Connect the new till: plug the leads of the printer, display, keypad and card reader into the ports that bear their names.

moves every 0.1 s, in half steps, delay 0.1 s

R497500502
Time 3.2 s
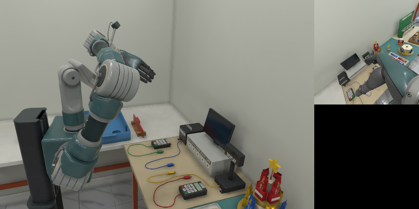C522 R482562495538564567582511444096t515488623i521606624m504606625r487607622l472604602e470545403

Rm500498500
Ri498500500m500481499r500489501l500498501
Ri496500500m500456485r500458494l502476507
Ri495500500m502444462r502436467l506446496
Ri496500500m502457456r503447447l507438468
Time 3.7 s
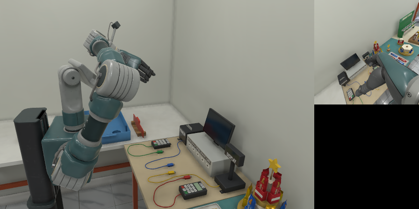C522 R482562495537564567582511444082t515488623i518606624m504563611r488565615l474579609e470545403

Rm502480467r502475452l504460454
Rl502487464
Rm500498493
Rm500500495r500500498
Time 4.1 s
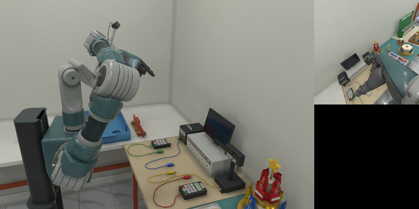C522 R482562495538564567582511444072t515488623i515605624m506543578r490540567l478539564e470545403

Rl501500498 B501503502
Rr500500499 B503512506
Rl500500498 B506525511
Rl500500498 B509538516
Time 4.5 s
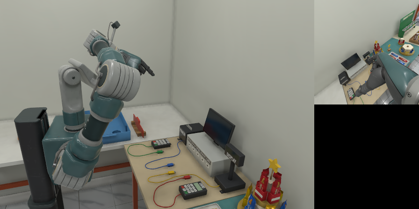C522 R481561500536564568583511445072t515488623i515605624m506543574r490540566l479539562e471545409

B511547521
Rl500500498 B513554524
B513557526
B513557526
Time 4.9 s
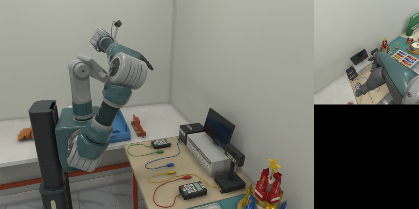C522 R479562530532565570586511451072t515488623i515605624m506543574r490540566l478539560e475545437

B512554524
B511549522
B509541519
B507531515
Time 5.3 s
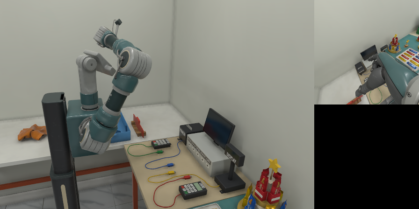C522 R475562557527565571590511457072t515488623i515605624m506543574r490540566l478539560e478545463

B505519509
B502508503
hold
hold
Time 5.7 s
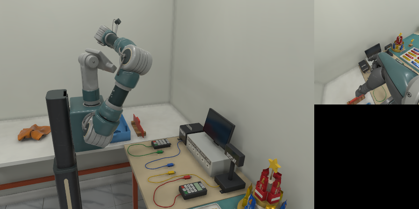C522 R474562563526564572590511458072t515488623i515605624m506543574r490540566l478539560e478545469

hold
hold
hold
hold
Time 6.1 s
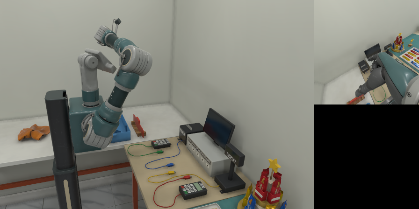C522 R474562562526564572590511458072t515488623i515605624m506543574r490540566l478539560e478545469

hold
hold
R501518494498504501500t500505501i500490501
R509538489497508502500t500511501i500484501
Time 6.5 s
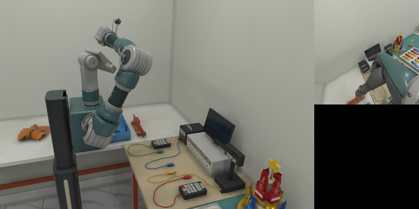C522 R474563562526565571590511457070t515489623i515603624m506543574r490540566l478539560e478546469

R516562481495512503500t500511501i500484501
R522582475493516505500t500513500i500487500e499498481
R526594470492518506500t500513500i500487500e496498481
R523596467490518507500t500513500i500487500e510506493
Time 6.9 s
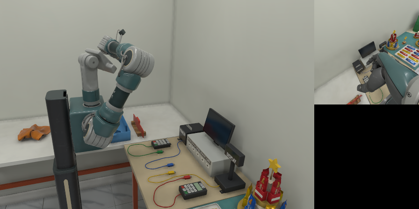C522 R480580556532569565584512447044t515504624i515583625m506543574r490540566l478539560e479546466

R527600469490520507500t500513500i500488500e531518510
R528600471490520507500t500511500i500490500e533520516
R527598472489520505500t500510500i500496500e519512514
R526598470490520507500t500509500i500496500e515510514
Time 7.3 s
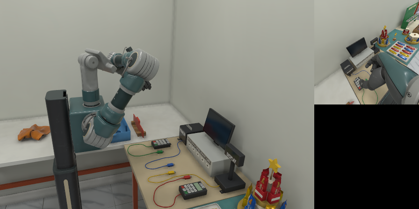C522 R487602549537574555575511435024t515518624i516571625m506543574r490540566l478539560e485549468

R524598468490518507500t501511498i501487497m500500499r500500499l501500499
R527598469490518507500t500499500i499499500m500500501r501500500l501500500
R528598471492520506500t499500500i499500500m500500501
R527598469492520506500t501518495i502485495m500500499r500501499l500500499
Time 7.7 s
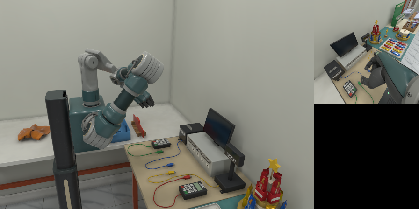C522 R493624541541579545564510424017t515523624i515567625m506543574r491540566l479539559e491554473

R527598469489520505500t500500501i500502501m500501500r499500500l500500501e530530533
R527598469489520505500t501507499i501494499m500500499r499500499l500501500e530532535
R527598469492520506500t499490502i498512503m500500501r500500501l500500501e538544534
R529598468492518506500e549558529
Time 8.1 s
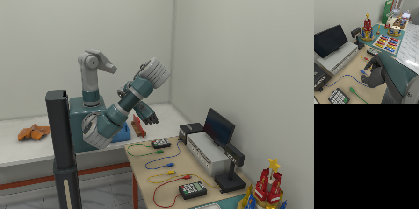C522 R500645533543584533551507415008t516530623i516562624m506544574r490540565l479539559e498562481

R530598469490518507500
R528598471490520507500
R527596469492520506500
R527594469492518506500e540572516
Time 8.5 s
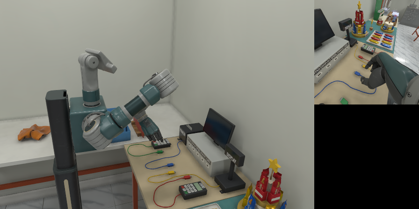C522 R507667526543588521538504408017t515525624i515569625m506543574r490540566l478539560e508575486

R525584473492516506500e542578505
R520570476493514505500e543582492
R513548484496510501500e532562490
R506528491497506499500e515532497
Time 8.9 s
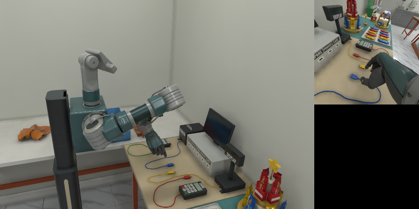C522 R512683520542590513529501404017t515524624i515569625m506543574r490540566l478539560e516591486

R501512497498504501500
R498506501
R500502500
hold
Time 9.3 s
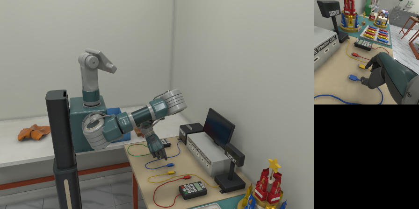C522 R512685520541590512527500404017t515524624i515569625m506543574r490540566l478539560e517593486

hold
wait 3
R496498501
hold
R497498502
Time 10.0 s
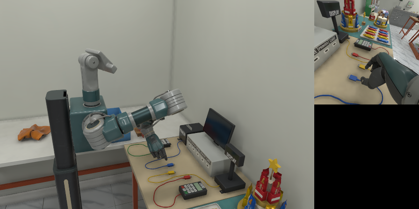C522 R512685520541590512527500404017t515524624i515569625m506543574r490540566l478539560e517593486

hold
hold
R503514508
R509532513499498498500
R517546517499496498500e515554507
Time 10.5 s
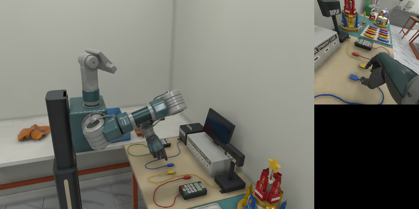C522 R513688521542590511527500404017t515524624i515569625m506543574r490540566l478539560e517595488

R521554520500496500500e517566503
R520552515e512554504
R514544510e508548502
R507530507e510542490
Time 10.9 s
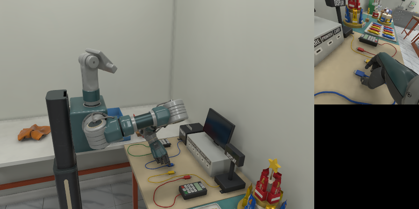C522 R518699524541590512529500404017t515524624i515569625m506543574r490540566l478539560e520608488

R505518504e508532490
R501508502e504516495
hold
R498500501
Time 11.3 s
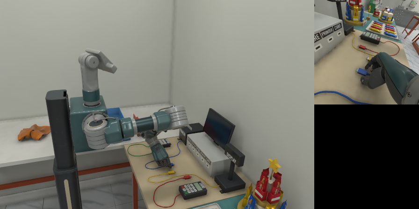C522 R519701525541590512529500404017t515525624i515569625m506543574r490540566l478539560e521612487

Rt500500501
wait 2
Rt500505500i500495500
R498500501t500506500
Ri500495500
Rt500505500i501495500
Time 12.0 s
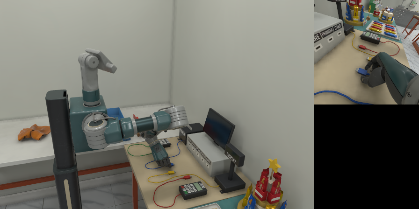C522 R519701525541590513529500404010t516529625i515564626m506543574r490540566l478539560e521612487

Rt499505500i500495500
Rt499505500i500495500
Rt500502499i500498499
Rt500506498i501494498m500500499r500500499l500500499
Rt501511496i502490496m500500497r500500497l501500497
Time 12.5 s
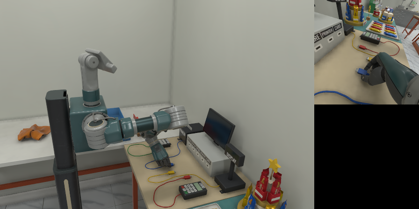C522 R519701525541590512529500404006t516531625i515562626m506543574r490540566l478539560e521612487

R500496500t500509497i501492497
R503486501t500505499i501495499m500500497r500500497
R509472499m500500497r500500497l500500497
R520458494t500505499m500500497
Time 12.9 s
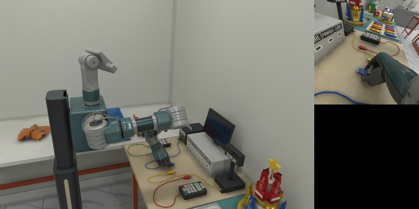C522 R519699525541590512529500404006t515532624i516561625m506544571r490540563l479539557e521610486

R534450489m500500497r500501498l500501498
R556456478
R574470470
R584486473
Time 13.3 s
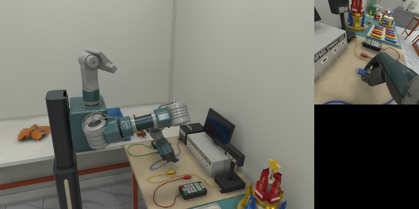C522 R529690521541590512529500404006t515532625i516561626m506544568r490541560l479540554e521602475

R583496483
R573500496t501506498m500500499r499501499
R557502504t501508498i500494498r499501498l500501499
R537502508t501509498i501492498m500501498l500501498
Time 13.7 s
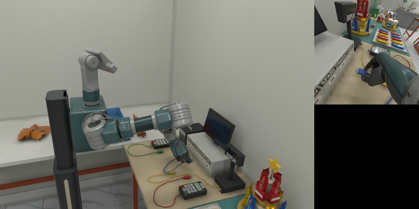C522 R547689518541590512529500404006t515532624i516561626m506544567r490541560l479540554e522602470

R520500508t501505499i500495499
R508500504m500500499
R501500502l501500501
Ri501494498m500499501r500500501
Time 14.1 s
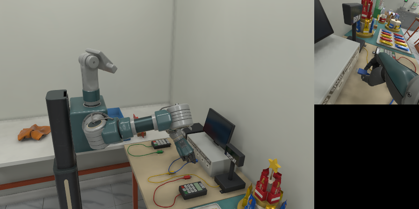C522 R551690519541590512529500404006t516532625i515561626m506544566r490542559l478541553e522603471

hold
hold
R506500505
R513500508499502498500
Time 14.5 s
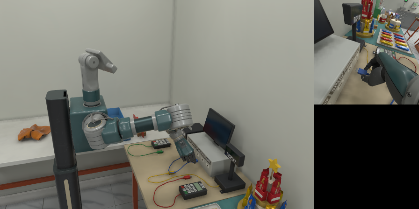C522 R551690519541590512529500404006t516532625i516561626m506544567r490542560l479541554e522603471

R514500510499504498500
R514500510498504501500
R513500508
R511500505
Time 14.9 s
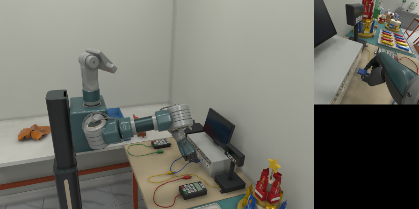C522 R555690521541591511527499404006t516532625i516561626m506544567r490542560l479541554e522604473

R507498503
R505498504
R505498504
R505500504t501506498
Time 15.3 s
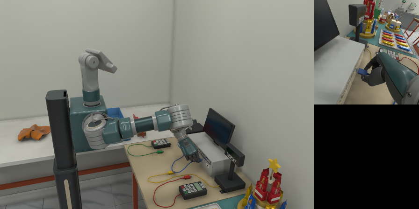C522 R557690521541591510527499404006t515532625i515561626m506544567r490542560l479541554e522604473

R505500504t502507498i501493498r500500499
Rt502506498i501494498m500501499l500500499
hold
Rt503507498i501493498
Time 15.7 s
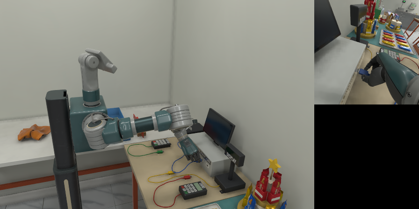C522 R558690522541591510527499404006t514532624i515561625m506544566r490542559l479541553e522605474

Rt503510497i502490497
Rt504519494i503481493
Rt505529488i505471487m500500499r500500499
Rt506533485i507468483m500500498r500501498l500500499
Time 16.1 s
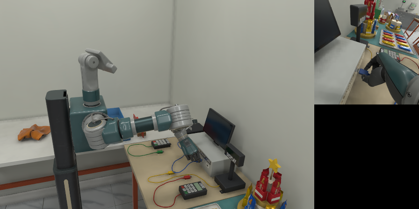C522 R558690522541591511527499404005t515533624i515560625m506545566r490542559l478541553e522605474

R501498502l500501499
R503498505i506468483m500500498r500501498l500501499
R506498508l500501499
R507500510
